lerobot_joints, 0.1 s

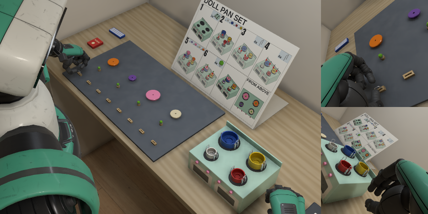R joints 23 22 -1 83 84 -74 -70, 538 -172 136, 21 46 -87, 36 79 50, 12, tips 15 33 124, 21 60 125, 4 61 125, -12 61 122, -28 63 109. L joints 84 119 -131 100 -3 -3 93, 213 619 27, 6 2 -100, -91 -41 -6, 4, tips 17 -33 106, 18 -61 107, 6 -43 74, -10 -40 66, -22 -39 59. Torso joints 292. Base. Camera 99 -584 1029, 24 66 -71, 94 -34 0
{"right_j1.pos": 23.1, "right_j2.pos": 22.0, "right_j3.pos": -1.4, "right_j4.pos": 82.6, "right_j5.pos": 83.7, "right_j6.pos": -74.0, "right_j7.pos": -70.0, "right_grip.pos": 13, "right_thumb_x.pos": 14.8, "right_thumb_y.pos": 33.1, "right_thumb_z.pos": 124.2, "right_index_x.pos": 21.0, "right_index_y.pos": 59.9, "right_index_z.pos": 125.4, "right_middle_x.pos": 4.0, "right_middle_y.pos": 60.7, "right_middle_z.pos": 125.3, "right_ring_x.pos": -12.5, "right_ring_y.pos": 61.3, "right_ring_z.pos": 121.8, "right_little_x.pos": -27.6, "right_little_y.pos": 62.7, "right_little_z.pos": 109.4, "left_j1.pos": 84.4, "left_j2.pos": 118.9, "left_j3.pos": -130.5, "left_j4.pos": 99.6, "left_j5.pos": -3.1, "left_j6.pos": -2.7, "left_j7.pos": 93.2, "left_grip.pos": 5, "left_thumb_x.pos": 17.4, "left_thumb_y.pos": -32.8, "left_thumb_z.pos": 106.3, "left_index_x.pos": 18.2, "left_index_y.pos": -61.0, "left_index_z.pos": 107.5, "left_middle_x.pos": 5.9, "left_middle_y.pos": -43.5, "left_middle_z.pos": 74.3, "left_ring_x.pos": -10.2, "left_ring_y.pos": -40.1, "left_ring_z.pos": 65.9, "left_little_x.pos": -21.6, "left_little_y.pos": -39.2, "left_little_z.pos": 59.2, "t1.pos": 291.9, "forward.pos": 0.0, "left.pos": 0.0, "turn_left.pos": 0.0}

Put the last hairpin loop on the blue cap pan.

{"right_j1.pos": 23.1, "right_j2.pos": 22.0, "right_j3.pos": -1.4, "right_j4.pos": 82.6, "right_j5.pos": 83.7, "right_j6.pos": -74.0, "right_j7.pos": -70.0, "right_grip.pos": 13, "right_thumb_x.pos": 14.6, "right_thumb_y.pos": 32.8, "right_thumb_z.pos": 123.8, "right_index_x.pos": 21.0, "right_index_y.pos": 59.8, "right_index_z.pos": 125.0, "right_middle_x.pos": 4.0, "right_middle_y.pos": 60.8, "right_middle_z.pos": 125.3, "right_ring_x.pos": -12.5, "right_ring_y.pos": 61.2, "right_ring_z.pos": 121.9, "right_little_x.pos": -27.6, "right_little_y.pos": 63.2, "right_little_z.pos": 109.4, "left_j1.pos": 88.0, "left_j2.pos": 118.5, "left_j3.pos": -133.8, "left_j4.pos": 98.2, "left_j5.pos": -3.7, "left_j6.pos": -2.9, "left_j7.pos": 92.8, "left_grip.pos": 5, "left_thumb_x.pos": 17.4, "left_thumb_y.pos": -32.6, "left_thumb_z.pos": 107.2, "left_index_x.pos": 17.6, "left_index_y.pos": -60.8, "left_index_z.pos": 107.2, "left_middle_x.pos": 5.8, "left_middle_y.pos": -43.5, "left_middle_z.pos": 74.4, "left_ring_x.pos": -10.2, "left_ring_y.pos": -40.0, "left_ring_z.pos": 66.0, "left_little_x.pos": -21.3, "left_little_y.pos": -39.2, "left_little_z.pos": 59.2, "t1.pos": 291.9, "forward.pos": 0.1, "left.pos": 0.0, "turn_left.pos": 0.0}
